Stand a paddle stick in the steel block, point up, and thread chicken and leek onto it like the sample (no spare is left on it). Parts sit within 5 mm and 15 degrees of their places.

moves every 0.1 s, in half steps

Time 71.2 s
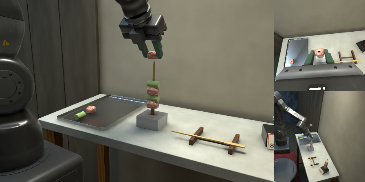C517 R515533444531578555587500451034e426432388

R504522507
R501526501
R499534499
R499544496
R497550494
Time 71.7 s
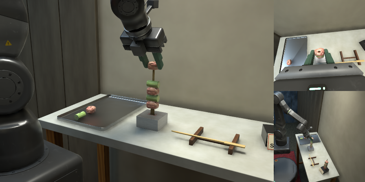C517 R516540445531578555587500451034e432432391

R497548494
R496540496
R497528497
R499516499
hold
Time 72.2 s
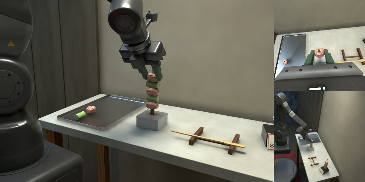C517 R515549444531578555587500451034e439433395

hold
R499502499
R499502499500500500520
hold
hold
hold
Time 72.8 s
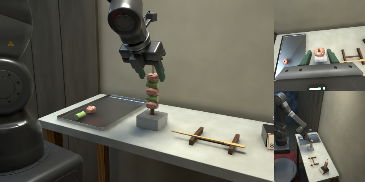C517 R515549443531578555587500451054e438433395

hold
hold
hold
hold
hold
hold
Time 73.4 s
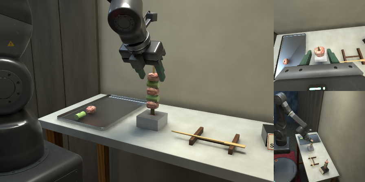C517 R515549443531578555587500451054e438433395

R485484473500500500509
R469466446500500500532
R461460432
R461466432500500500540
R462466431497500500535
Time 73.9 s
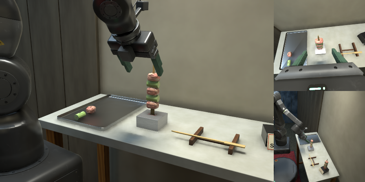C517 R508541431531577555587500451094e422433387

R463470435
R476484459500500500500
R492496486
hold
hold
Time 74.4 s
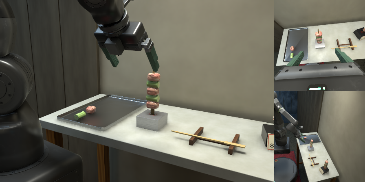C517 R502536422531577555587500451110e410434386

hold
hold
hold
hold
hold
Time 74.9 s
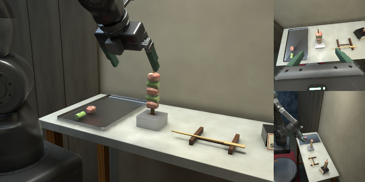C517 R502536422531578555587500451110e410434386

hold
hold
hold
hold
hold
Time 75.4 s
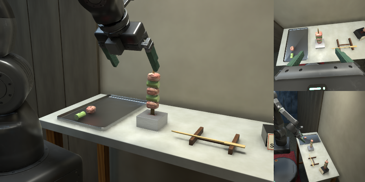C517 R502536422531578555587500451110e410434386

done
